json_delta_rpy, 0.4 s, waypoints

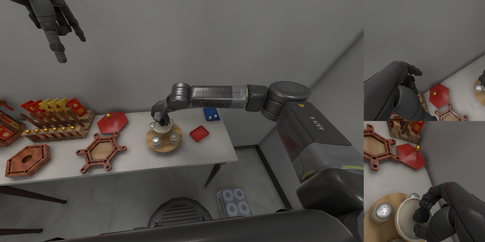R 473 49 170, 0 0 -100, 67 74 0, 36, tips 15 21 124, 24 72 125, 6 72 125, -10 41 64, -21 40 57. L 440 223 524, 0 0 -100, -100 0 0, 72, tips 15 12 123, 15 -105 124, 6 -43 74, -10 -40 66, -21 -39 60. Base. Head -6 50. Camera 74 -6 654, 63 -6 -78, -10 -99 0

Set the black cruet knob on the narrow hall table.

{"right": {"position": {"x": 1.2, "y": 1.5, "z": 0.4}, "rotation": {"roll": 0.0, "pitch": -0.1, "yaw": -44.7}, "grip": 0.38, "thumb": {"thumb_x": 0.0, "thumb_y": -0.3, "thumb_z": 0.0}, "index": {"index_x": 0.0, "index_y": 0.9, "index_z": 0.0}, "ring": {"ring_x": 0.0, "ring_y": -0.2, "ring_z": 2.6}, "little": {"little_x": -0.1, "little_y": -0.1, "little_z": 2.4}}, "left": {"position": {"x": -0.2, "y": -0.2, "z": 0.1}, "thumb": {"thumb_x": -0.1, "thumb_y": -0.3, "thumb_z": 0.1}, "index": {"index_x": -0.1, "index_y": -0.2, "index_z": 0.5}, "middle": {"middle_x": 0.1, "middle_y": 0.1, "middle_z": -0.1}, "ring": {"ring_x": -0.1, "ring_y": -0.1, "ring_z": -0.2}, "little": {"little_x": 0.6, "little_y": 0.4, "little_z": 0.3}}, "base": {"forward": 0.0, "left": -0.1, "turn_left": 0.0}, "head": {"pan": 0.0, "tilt": -0.1}}
